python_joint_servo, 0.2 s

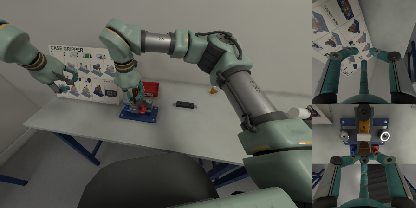R joints 102 7 -85 92 -122 119 4, 469 37 157, 6 -1 -100, -75 -66 -3, 19, tips 0 -18 146, 16 9 146, -14 9 146. L joints 109 56 -89 116 -138 106 -159, 546 295 218, 55 7 -83, -84 12 -54, 32, tips 0 24 147, 21 -12 147, -21 -12 147. Torso joints 310. Base. Camera 106 -10 495, 68 -10 -72, -15 -99 0
right.servo_j([1.773, 0.129, -1.483, 1.602, -2.131, 2.074, 0.066])
right.gripper.move(0.019)
right.move_thumb(0.000, -0.018, 0.146)
right.move_index(0.016, 0.009, 0.146)
right.move_middle(-0.014, 0.009, 0.146)
left.servo_j([1.910, 0.974, -1.560, 2.024, -2.402, 1.847, -2.779])
left.gripper.move(0.032)
left.move_thumb(0.000, 0.024, 0.147)
left.move_index(0.021, -0.012, 0.147)
left.move_middle(-0.021, -0.012, 0.147)
torso.move(0.310)
base.move(0.000, 0.000, 0.000)

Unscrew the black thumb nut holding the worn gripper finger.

right.servo_j([1.768, 0.133, -1.479, 1.563, -2.105, 2.075, 0.028])
right.gripper.move(0.004)
right.move_thumb(0.000, -0.012, 0.144)
right.move_index(0.006, 0.004, 0.142)
right.move_middle(-0.005, 0.004, 0.142)
left.servo_j([1.910, 0.974, -1.560, 2.025, -2.402, 1.847, -2.779])
